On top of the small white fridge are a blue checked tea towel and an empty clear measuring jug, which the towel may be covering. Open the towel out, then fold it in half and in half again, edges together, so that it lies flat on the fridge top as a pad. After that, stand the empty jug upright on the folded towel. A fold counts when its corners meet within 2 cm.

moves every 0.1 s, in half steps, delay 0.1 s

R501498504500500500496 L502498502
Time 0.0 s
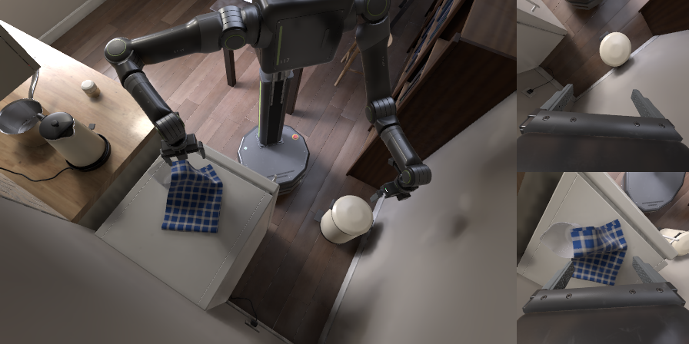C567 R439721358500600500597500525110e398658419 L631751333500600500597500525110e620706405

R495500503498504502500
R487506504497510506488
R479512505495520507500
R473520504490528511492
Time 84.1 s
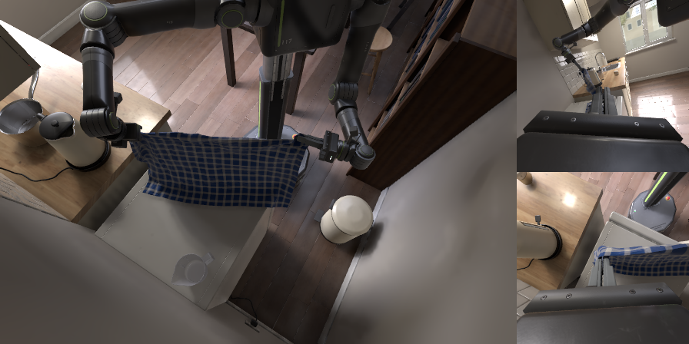C567 R401690362496594533600504502003e398628417 L536690366405496532528538588002e586702422

R478424446485496492500 L483422479517500482500
R476426446483496495500 L481422479517500484500
R479430452482496497500 L483428481518500487500
R482436461482496497500 L484436485520498487500
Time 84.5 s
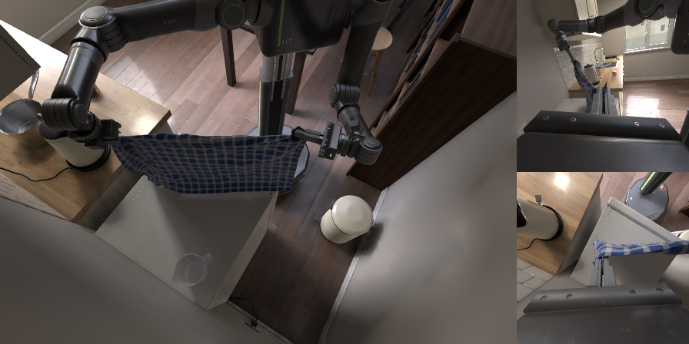C567 R397674349501598521600498506003e400627412 L532673360405504532532522592002e584696413

R485446469484496500500 L489446490520498489500
R487456480486496502500 L493456495519498493500
R492470489489496504500 L496468497515498494500
R493480493493498507500 L498478498511500496500
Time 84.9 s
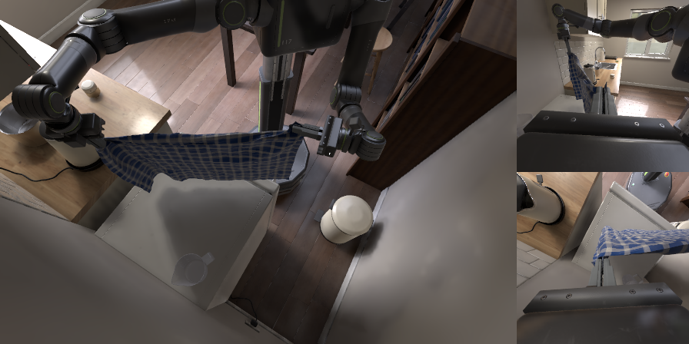C567 R394663341501599510599498510003e401625408 L529663357405505531532505595002e583691408

R496490499495500505500 L502486500
R497496504498500502500 L504494503
L503498505500500500500
hold
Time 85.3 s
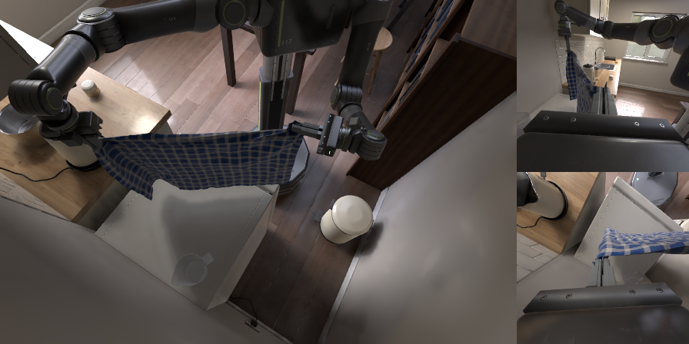C567 R394661340500600508599500511003e402624407 L528661357405505532532500595002e582690406

hold
L506498503
hold
hold
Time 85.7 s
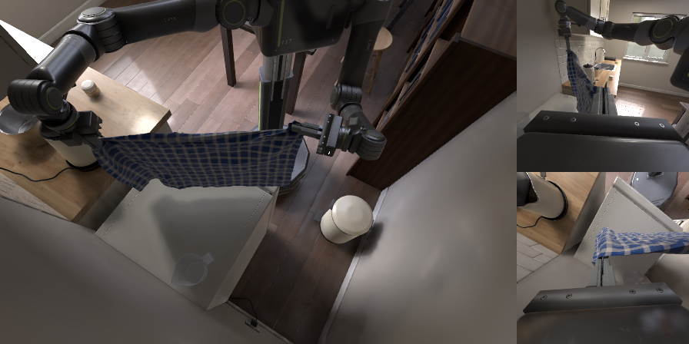C567 R394661340500600508599500511003e402624407 L528661357405505532532500595002e582690406

hold
hold
hold
hold
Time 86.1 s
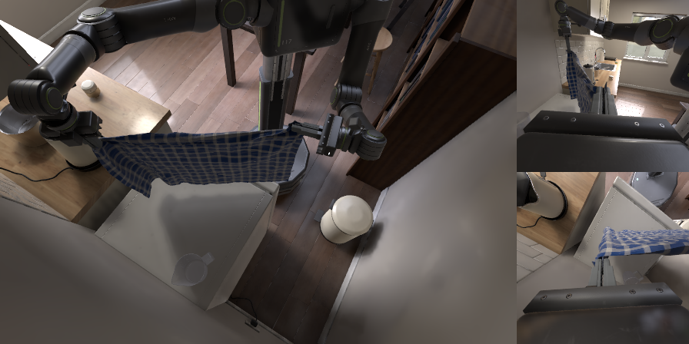C567 R394661340500600508599500511003e402624407 L528661357405505532532500595002e582690406

hold
hold
hold
hold
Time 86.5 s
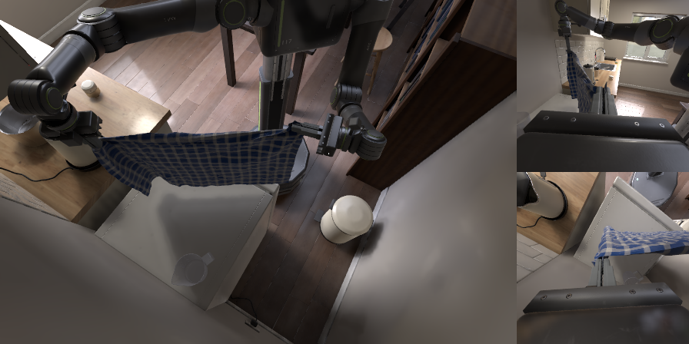C567 R394661340500600508599500511003e402624407 L528661357405505532532500595002e582690406

hold
hold
hold
hold
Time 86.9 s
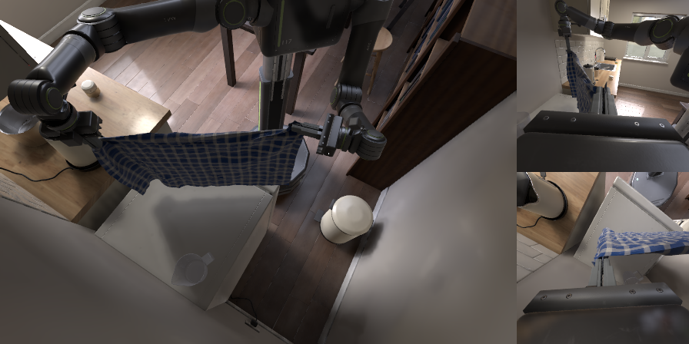C567 R394661340500600508599500511003e402624407 L528661357405505532532500595002e582690406

hold
hold
hold
hold
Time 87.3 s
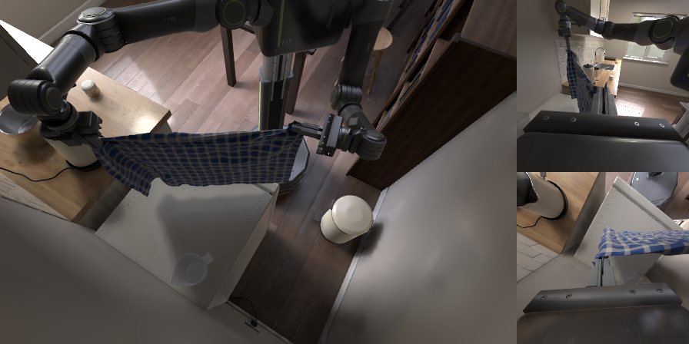C567 R394661340500600508599500511003e402624407 L528661357405505532532500595002e582690406

hold
hold
hold
hold
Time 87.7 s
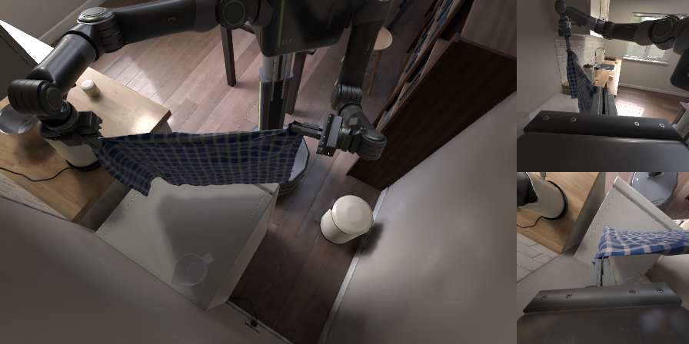C567 R394661340500600508599500511003e402624407 L528661357405505532532500595002e582690406

hold
hold
hold
hold
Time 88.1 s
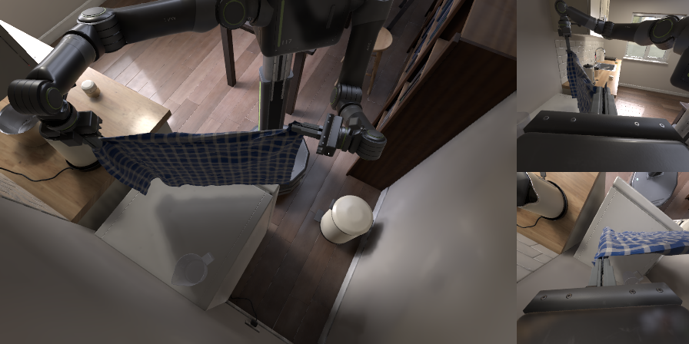C567 R394661340500600508599500511003e402624407 L528661357405505532532500595002e582690406

hold
hold
hold
hold
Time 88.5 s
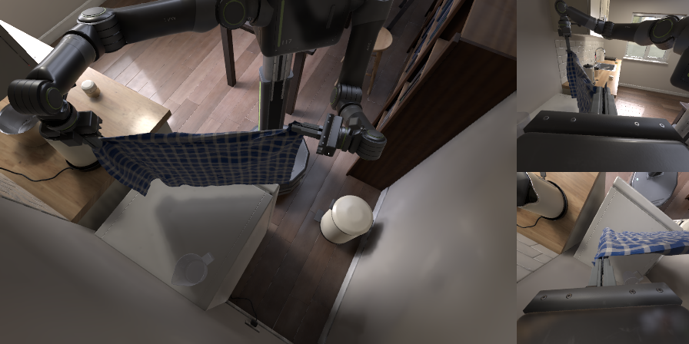C567 R394661340500600508599500511003e402624407 L528661357405505532532500595002e582690406

hold
hold
hold
hold
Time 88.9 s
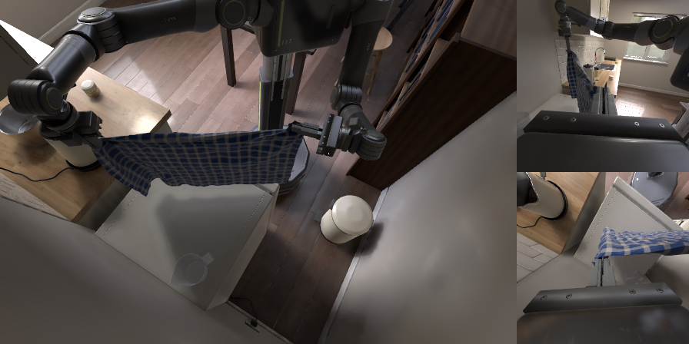C567 R394661340500600508599500511003e402624407 L528661357405505532532500595002e582690406

hold
hold
hold
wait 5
R497504508499508504500 L505502505
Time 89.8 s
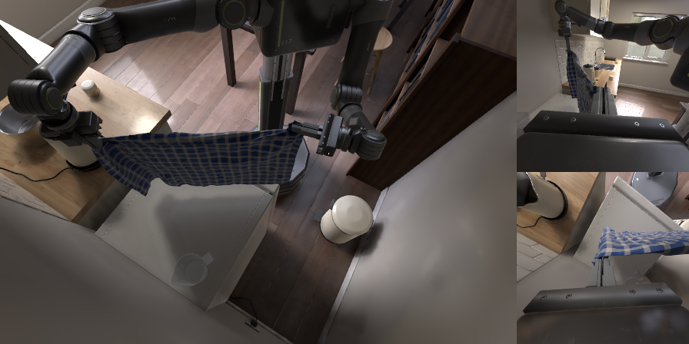C567 R394661340500600508599500511003e402624407 L528661357405505532532500595002e582690406

R497508508499518504500 L503506505
R495512507499528504500 L501510504498502500500
R495516507500534502500 L501512504498504500500
R495516507500538500500 L499514504500506500500
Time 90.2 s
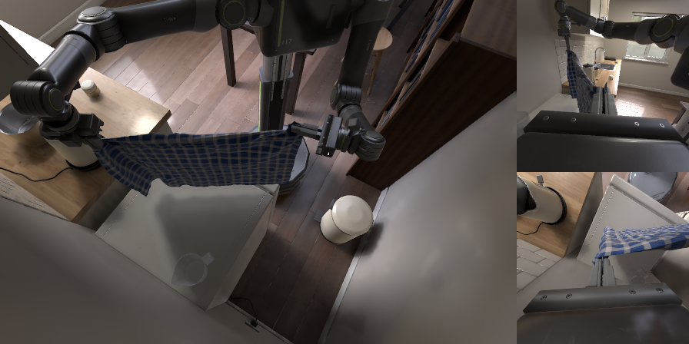C567 R393662340499600508600501500003e401624408 L528663357405505532532500595002e582690406

R495516507500538498500 L499514504500506500500
R495516507500538498500 L499514504498506500500
R495516507502538498500 L499514504498506500500
R497516508502538500500 L499514506498508500500
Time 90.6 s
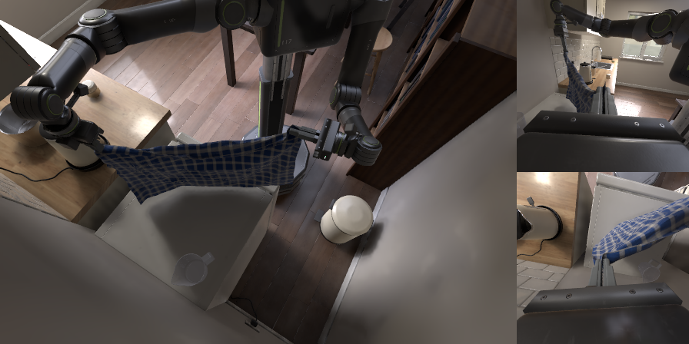C567 R392666340503600508595500469003e401627407 L527667357407506536537500593002e582689406

R499514506502536502500 L497512504500506500500
R499510506500530502500 L497508504500504500500
R499506506500520502500 L499506504500504500500
R501502508500510502500
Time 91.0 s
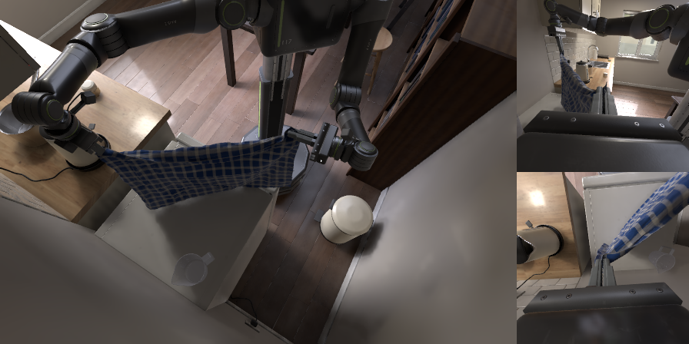C567 R391669340504600509586501448003e401628407 L526669357409506540540500592002e581688405

R503500507500504500500 L503500505
hold
hold
hold
